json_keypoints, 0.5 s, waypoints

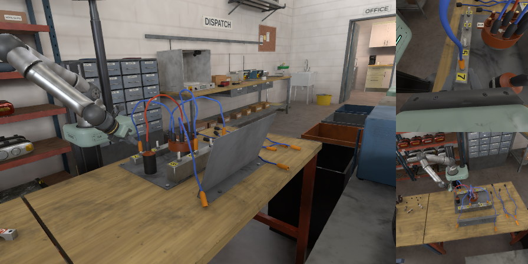R 358 28 118, -13 70 -71, 98 19 1, 30. Base. Camera 1250 -479 444, -66 69 -29, 73 68 -5
{"arm": {"points": [373.0, -56.1, 203.1, 333.2, 22.8, 118.2, 382.3, 32.3, 118.7]}, "base": [0.0, 0.0, 0.000]}

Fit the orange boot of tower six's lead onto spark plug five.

{"arm": {"points": [451.9, -113.9, 194.9, 418.5, -34.5, 107.7, 467.7, -26.3, 110.7]}, "base": [-0.1, 0.0, 0.000]}
